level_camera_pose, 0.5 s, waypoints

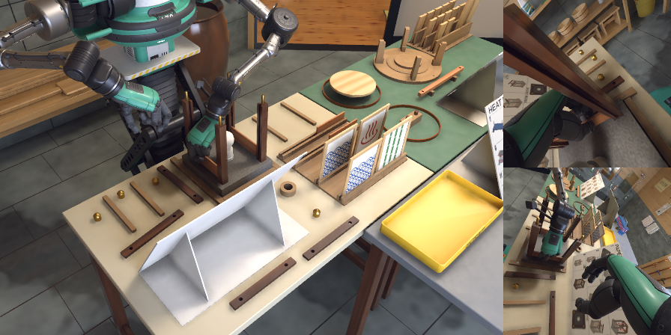R -240 658 864, -1 100 1, 96 1 29, 38, tips 15 21 124, 24 73 125, 6 73 125, -10 40 66, -21 39 59. L -144 901 1043, 4 100 6, 73 -8 68, 0, tips 14 -38 124, 24 -53 125, 5 -54 125, -10 -43 55, -22 -42 51. Base. Camera 980, 0 67 74, 100 -1 0
R440664466499600501596501529038t500500500i500500500m500500500r500500500l500500500 L464725511504600506573492568000t500500500i500500500m500500500r500500500l500500500 B500500500

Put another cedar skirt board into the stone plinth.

Ri500500499m499500499 L464722511504600507573492568010t500506500i500493500m500494500l501501501
